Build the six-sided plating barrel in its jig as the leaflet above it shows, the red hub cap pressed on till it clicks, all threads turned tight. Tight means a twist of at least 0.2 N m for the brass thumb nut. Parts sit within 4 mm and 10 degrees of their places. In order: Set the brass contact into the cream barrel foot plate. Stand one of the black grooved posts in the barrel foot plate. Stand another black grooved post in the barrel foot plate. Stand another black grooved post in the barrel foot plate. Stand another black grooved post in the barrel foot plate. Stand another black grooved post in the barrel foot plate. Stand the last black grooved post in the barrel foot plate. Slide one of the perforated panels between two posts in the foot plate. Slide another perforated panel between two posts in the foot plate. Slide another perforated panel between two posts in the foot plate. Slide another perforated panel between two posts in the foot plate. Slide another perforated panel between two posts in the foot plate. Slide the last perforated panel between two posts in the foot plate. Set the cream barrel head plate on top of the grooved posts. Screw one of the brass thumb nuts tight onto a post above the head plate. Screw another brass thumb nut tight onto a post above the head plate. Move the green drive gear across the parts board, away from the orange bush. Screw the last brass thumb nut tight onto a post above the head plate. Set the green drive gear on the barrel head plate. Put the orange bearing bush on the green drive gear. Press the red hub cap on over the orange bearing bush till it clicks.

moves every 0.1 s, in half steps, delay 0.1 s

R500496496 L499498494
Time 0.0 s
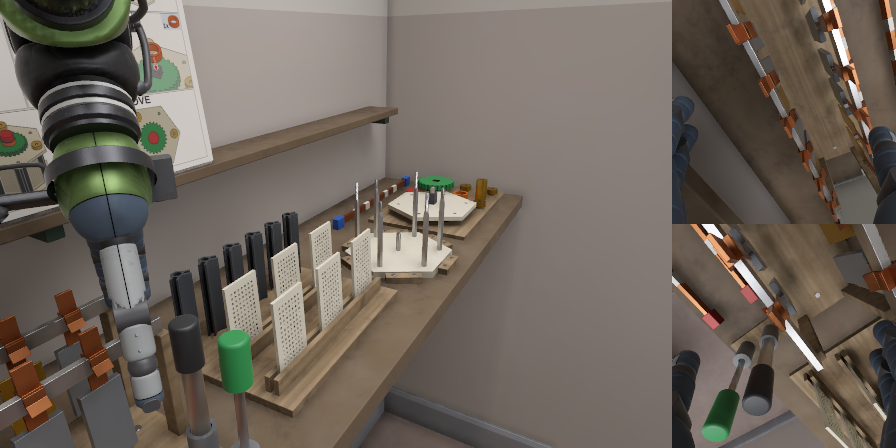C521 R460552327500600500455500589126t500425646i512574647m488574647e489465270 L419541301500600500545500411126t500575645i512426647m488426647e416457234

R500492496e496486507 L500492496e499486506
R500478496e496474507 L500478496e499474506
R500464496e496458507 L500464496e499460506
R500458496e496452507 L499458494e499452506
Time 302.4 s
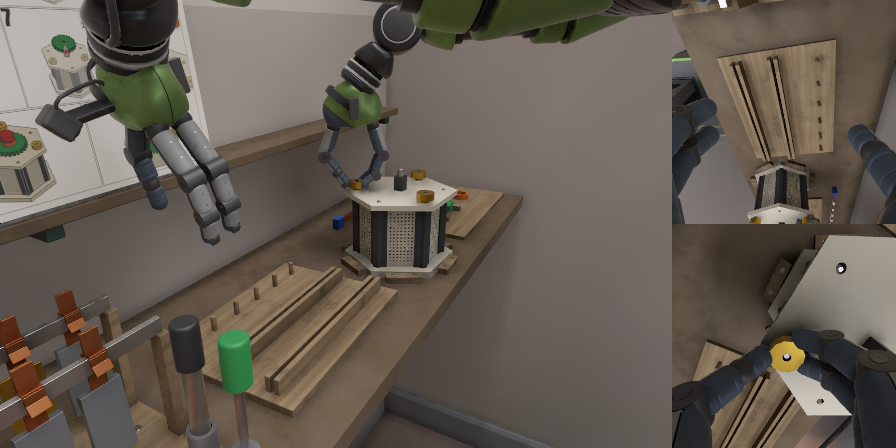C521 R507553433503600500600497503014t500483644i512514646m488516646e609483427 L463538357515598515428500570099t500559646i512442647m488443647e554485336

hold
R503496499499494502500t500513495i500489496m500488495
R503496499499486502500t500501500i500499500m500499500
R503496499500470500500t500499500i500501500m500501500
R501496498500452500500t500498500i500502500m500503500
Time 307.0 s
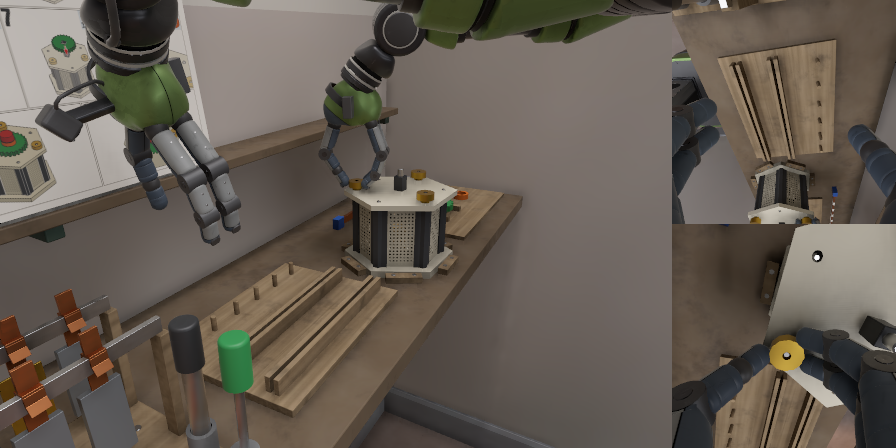C521 R508553434503600499597497476020t500481646i512517646m488519647e609483426 L463538357515598515428500570099t500559646i512442647m488443647e554485336

R501498503500594500500t500519493i500489496m500485495
R501500503500620500500t500528486i500481491m500477490
R502500504502636501500t500528484i500479490m500475488
R505498503502642501500t500527485m500474488
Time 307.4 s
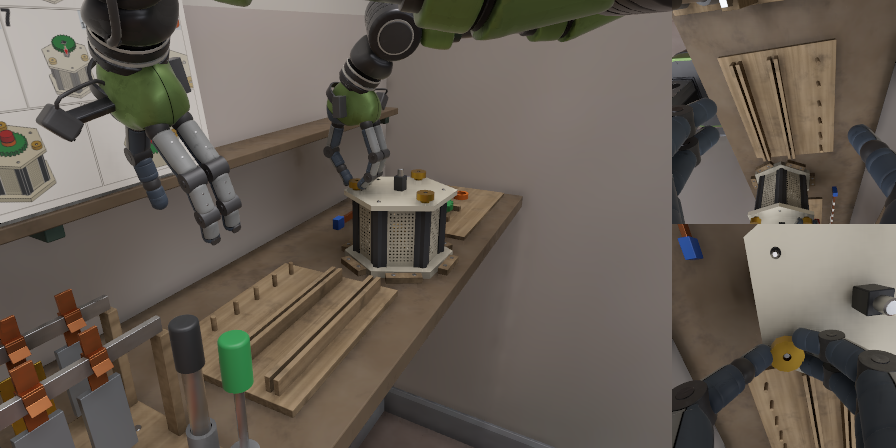C521 R508553434503600497568496427015t500484644i512514646m488518647e602481424 L463538357515598515428500570099t500559646i512442647m488443647e554485336

R505498503502646501500t500526486
R505498503503646499500
R505498503503646499500
R504498500501646498500
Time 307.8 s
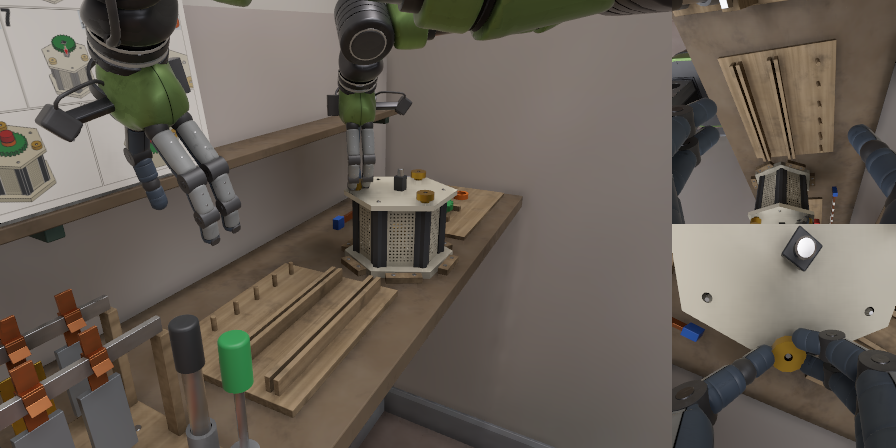C521 R508553434500600496499496400014t500485644i512515645m488518647e593477423 L463538356515598515428500570099t500559646i512442647m488443647e554485335

R504498500501646498500
R504498500499646497500
R504498500499646497500
R504496500498646499500
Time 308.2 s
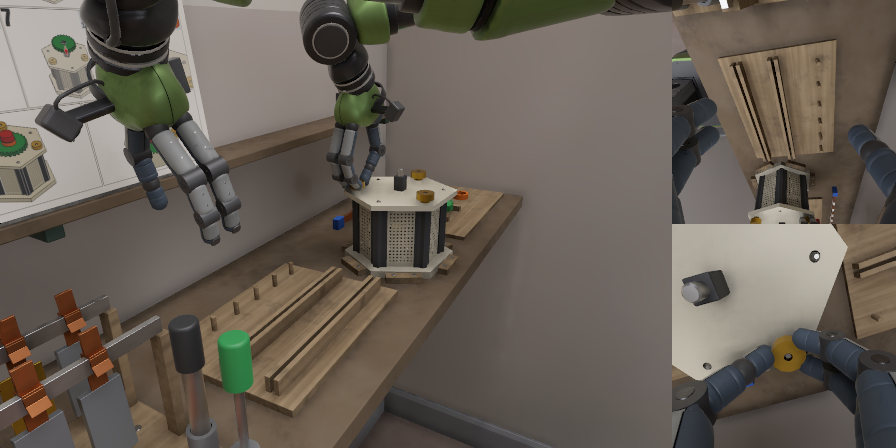C521 R509553433497600498423497436014t500485644i512515645m488518646e579468424 L463538356515598515428500570099t500559646i512442647m488443647e554485336

R504496500498646499500
R503498499498646499500
R503498499498648499500
R503498499498648499500
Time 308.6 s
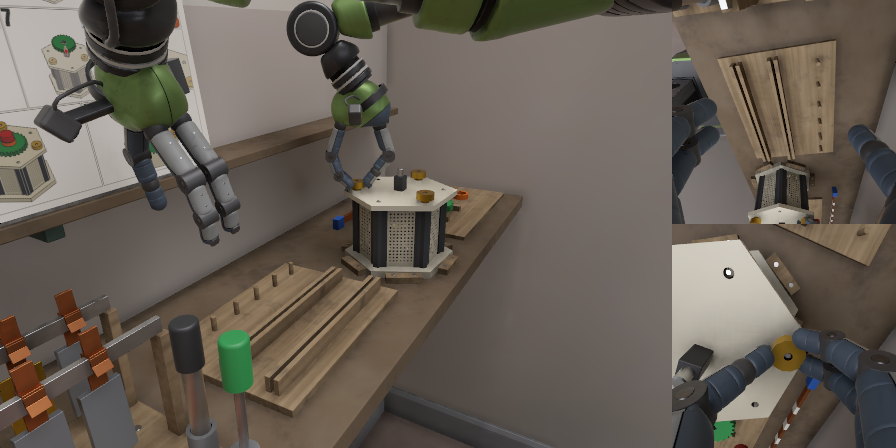C521 R509553433497600501402497518014t500485644i512515645m488518646e574464429 L463538356515598515428500570099t500559646i512442647m488443647e554485335

R502498501497648501500
R502498501497646501500
R502498501497646501500
R502498501497648501500
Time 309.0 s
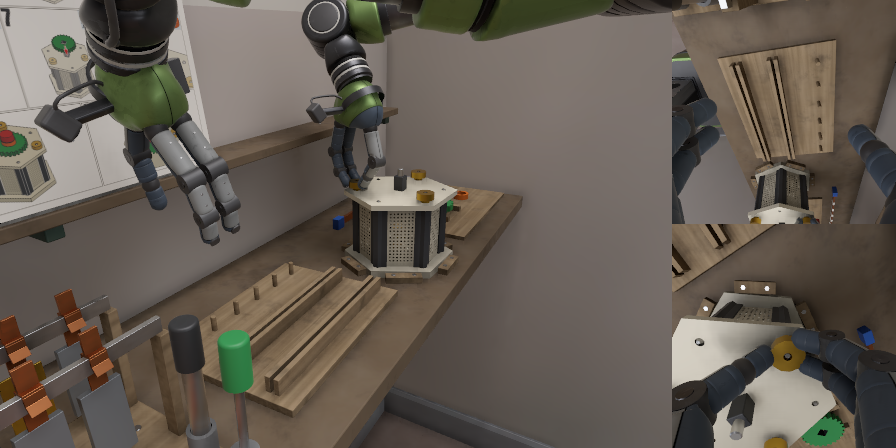C521 R508553432499600504450496587014t500485644i512514645m488517646e582470433 L463538357515598515428500570099t500559646i512442647m488443647e554485335

R502498501496648502500
R501496503498648503500
R501496503498646503500
R502498504500644504500
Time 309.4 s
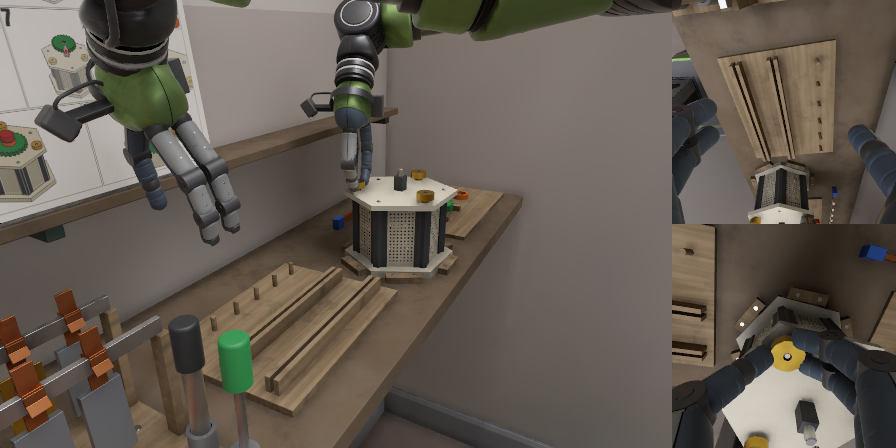C521 R507553433502600503535496594014t500484644i512514645m488517646e596478432 L463538357515598515428500570099t500559646i512442647m488443647e554485336

R502498504500638504500
R505498503500626504500
R505498503500608504500
R504498500500578504500
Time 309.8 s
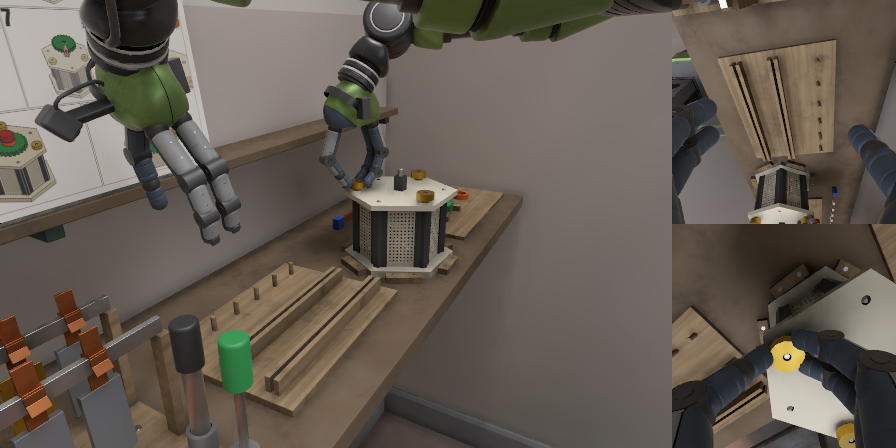C521 R507553433504600501593496537014t500484644i512514645m488517646e607482428 L463538357515598515428500570099t500559646i512442647m488443647e554485336

R504498500501544503500
R504498500
hold
hold
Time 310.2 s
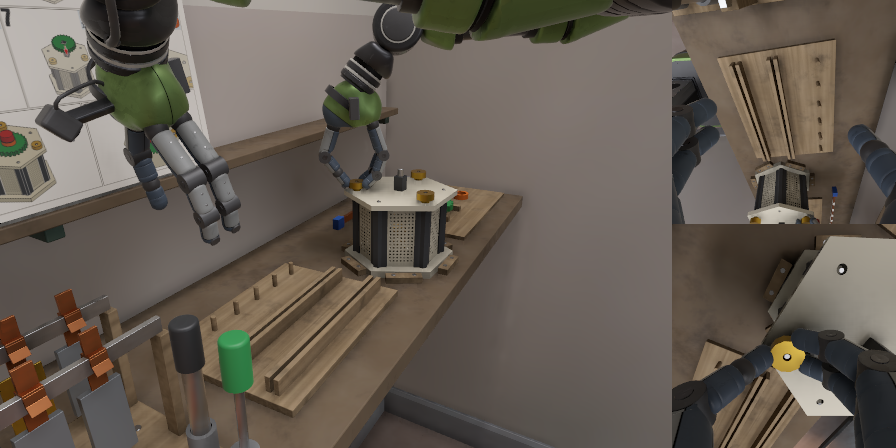C521 R507553434503600500600497503014t500484644i512514645m488517646e609483427 L463538357515598515428500570099t500559646i512442647m488443647e554485336

hold
R504498500499494502500t500514494i500490496m500487495
R504496498499486502500t500499500i500499500m500499500
R504496498499470502500t500499500i500501500m500501500
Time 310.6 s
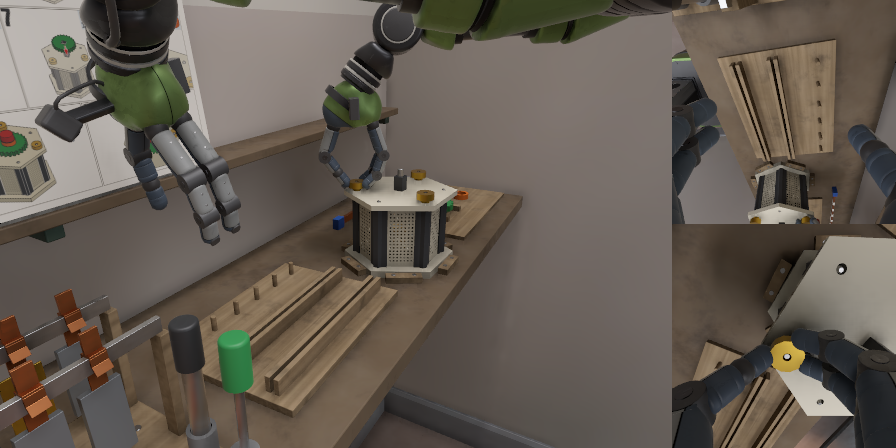C521 R508553433503600500600497506016t500483644i512514645m488517646e609483427 L463538357515598515428500570099t500559646i512442647m488443647e554485336

R501496498500452500500t500498500i500503500m500503500
R501498498500422500500t500498500i500504500m500504500
R502498497500394500500
R502498497500374500500
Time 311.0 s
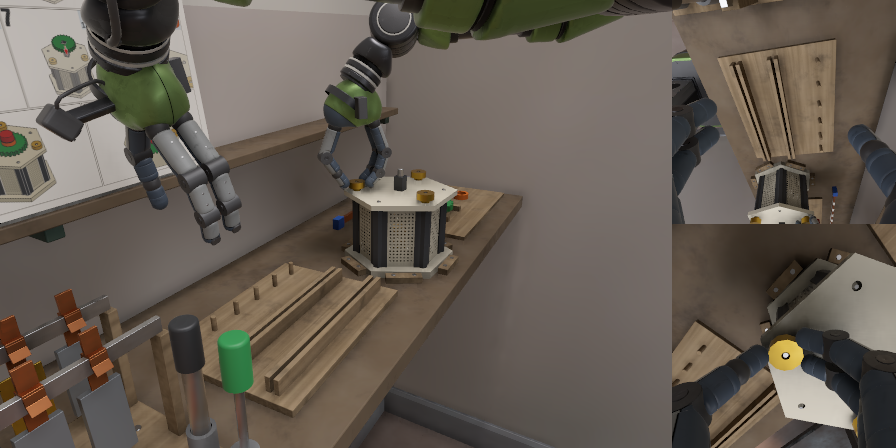C521 R508553433503600502589496545023t500479645i512518646m488521647e606482429 L463538357515598515428500570099t500559646i512442647m488443647e554485336

R503496495499362502500t500500499
R504496498497358501500
R504496498497356501500t500499500i500502500
R504498500497356501500
